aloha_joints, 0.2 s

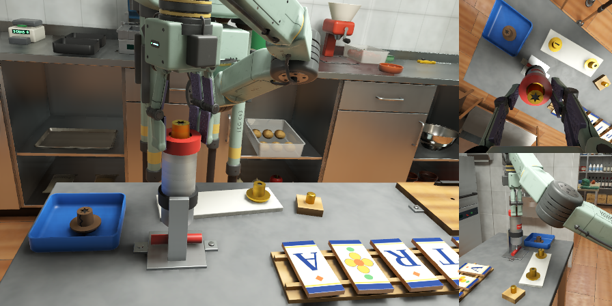R joints -19 116 70 71 70 115 95, 723 -192 202, 0 0 -100, -40 92 0, 56. Torso joints 538. Camera 1184 -294 386, -85 33 -41, 32 94 9
[-0.331, 2.016, 1.225, 1.239, 1.223, 2.011, 1.662, 0.47, 0.538]

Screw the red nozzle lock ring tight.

[-0.325, 2.016, 1.219, 1.241, 1.231, 2.021, 1.814, 0.38, 0.538]
